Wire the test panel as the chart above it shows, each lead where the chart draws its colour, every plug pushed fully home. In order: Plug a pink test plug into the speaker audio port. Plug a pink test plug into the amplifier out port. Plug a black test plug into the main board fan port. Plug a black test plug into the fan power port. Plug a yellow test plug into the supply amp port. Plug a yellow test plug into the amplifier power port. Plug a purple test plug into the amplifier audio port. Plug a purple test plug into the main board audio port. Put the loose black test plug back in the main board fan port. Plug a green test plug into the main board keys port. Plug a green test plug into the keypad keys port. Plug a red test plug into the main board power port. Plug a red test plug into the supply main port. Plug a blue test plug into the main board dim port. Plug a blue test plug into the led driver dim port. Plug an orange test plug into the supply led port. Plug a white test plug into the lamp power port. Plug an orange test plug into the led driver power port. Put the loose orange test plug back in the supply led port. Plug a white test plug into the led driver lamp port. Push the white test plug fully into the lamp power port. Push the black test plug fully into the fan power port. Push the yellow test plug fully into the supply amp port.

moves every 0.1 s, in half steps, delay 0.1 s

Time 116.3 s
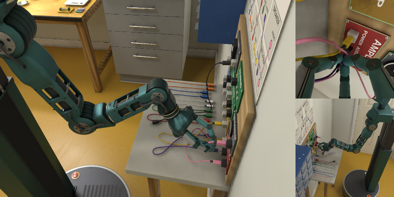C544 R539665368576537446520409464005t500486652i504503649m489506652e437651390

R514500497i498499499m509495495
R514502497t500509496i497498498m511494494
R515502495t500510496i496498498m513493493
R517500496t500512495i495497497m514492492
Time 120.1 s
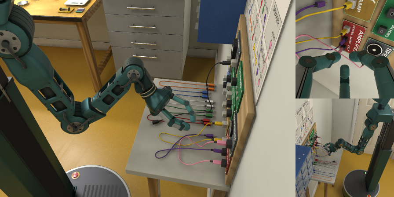C544 R517654386576542451517413453015t500484652i513508653m486508652e425654392

R475514574566502485500t500504500i495497500m504498500
R512536571572504484500t500504500m504498500
R549556554565504487500t500502499i497498498m503499499
R571568533552502488500t500506497i492495495m508495496
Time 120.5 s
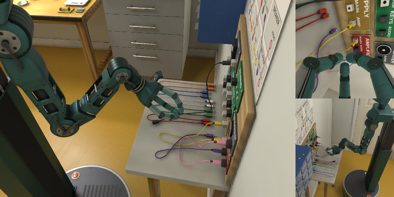C544 R518661401580552471508443418006t500489652i509505652m490506652e418654390

R574568506534500491500t500501500i498499499m502499499
R562560485518500495500t500505498i493496496m507496496
R542544467t500509496i488493493m512493493
R527530458t500512494i484491490m515491490
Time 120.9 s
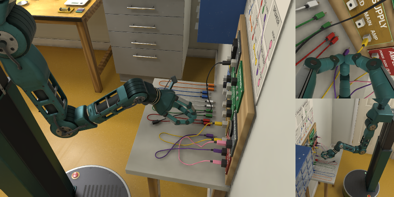C544 R530672400582553479505457410000t500491651i506504651m493504651e422654389

R513516461
R506508471t500499500i500500501m500500501
R502504485t500504498i494496496m506496497
R500502496500500500500t500498502i503502502m498501502
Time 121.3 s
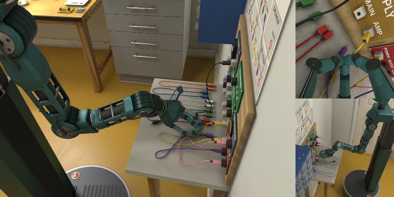C544 R533675393582553480505457410000t500491651i506504652m493504651e422654388

Ri502501501
Rt500499501i502501501
hold
R506502499t500499500i501501500
R519506496500496500500
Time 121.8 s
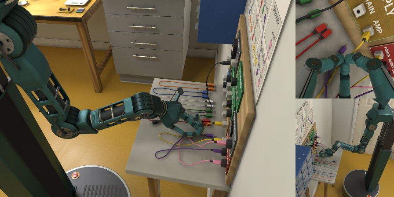C544 R534676393582553480505457410003t500490653i508505652m492505653e423654388

R530510493t500495500i505503500m495503500
R539516491500496500500t500493500i507504500m493504500
R533518492t500496500i506503501m496503500
R521514497t500495500i508505501m495503500
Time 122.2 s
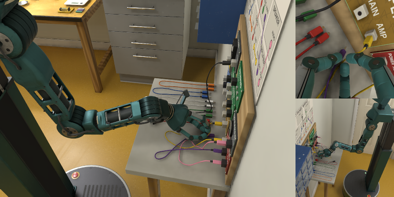C544 R540679391583553482508457410014t500484653i512507651m487508653e429653388

R510512499t500502500i502501502m502499500
R503510499t500503500
R500508500t500506500i497498501m504498500
R500510500t500505500i495497500m504498500
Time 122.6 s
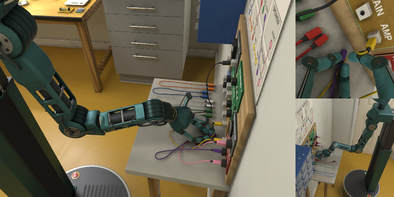C544 R541680391583552482507457410012t500487653i513508653m488507653e429653388

R500508500t500503498i495497497m504498498
Rt500506497i491495495m508495496
Rt500506497
Rm507496497
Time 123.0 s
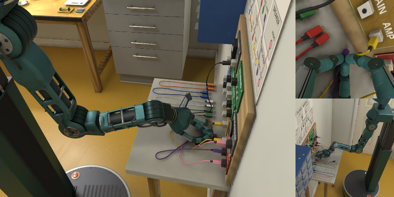C544 R541681391583553482507457410002t500490651i507504650m491505651e429653388

R499502502i497498499
R496494502
R492484505
R488472504
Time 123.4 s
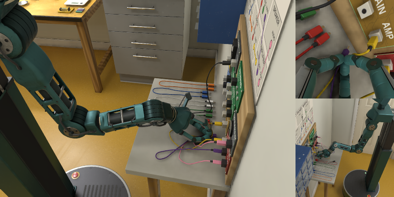C544 R540679392583553482508457410000t500491651i506503650m493504651e429653388

R485464502
R489474503t500503499i498499499m504498498
Rt500500501i502501502m500500501
R503502499t500502501i500500502m502499501
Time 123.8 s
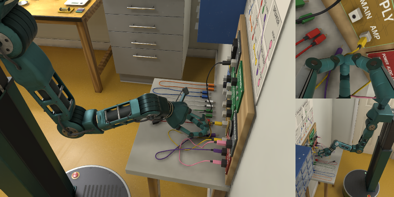C544 R538674392583553482508457410001t500491652i507504651m492505652e428653388

Rt500503501m503498501
R501502498t500505500i497498501m504498500
Rt500506499i496498500m506497499
Rt500507499i495497500m507496499
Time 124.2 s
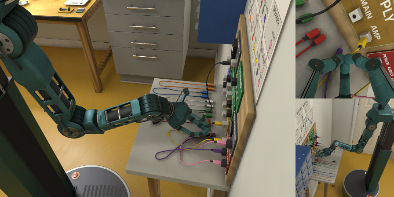C544 R538675392583553482508457410000t500492654i507504654m493504654e428653388

Rt500498499i501501499m499501499
Rt500497498i502501498m498501497
Ri502501498m498501497
hold
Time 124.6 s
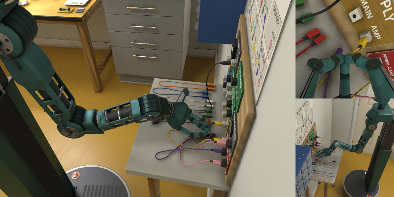C544 R538675392583553482508457410004t500490652i509505652m491505652e428653388

hold
hold
Rt500496500i504502500m496502500
Rt500494500i505503500m495503500
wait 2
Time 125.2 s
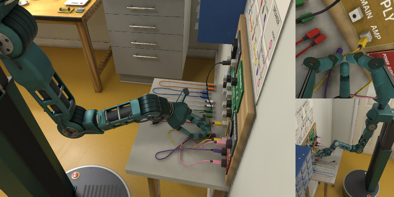C544 R538675392583553482508457410014t500484652i513507652m487507652e428653388

R497498501t500497500i504502500m497502500
R492498502t500496500i504502500m496502500
R482498505
R474500507
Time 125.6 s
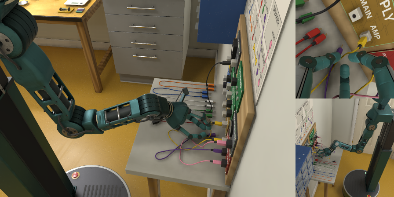C544 R536675392583553482508457410022t500481652i516509652m484509652e426653388

R471502505t500501500m500500501
R476504504t500501500
R485502502m501500500
Ri499500500
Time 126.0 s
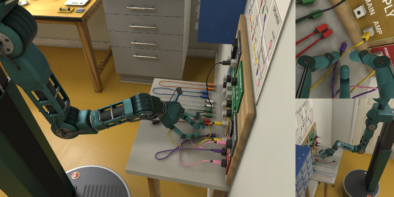C544 R531675393583553482508457410022t500481652i517510652m483510653e421654388

hold
R500500500
hold
hold
R508502498500494500500t500501500m501500500
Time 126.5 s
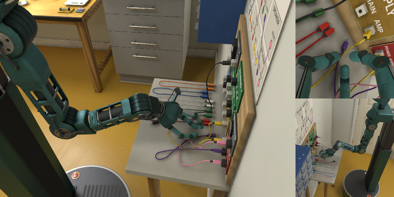C544 R531675393583553482508457410021t500481652i516509652m484509652e421654388

R518506495500486500500t500502499i498499499m502499499
R527508491500478500500t500505498i494496497m507496497
R532510490500474500500t500504500i497498500m504498500
R532510490502476501500i498499501
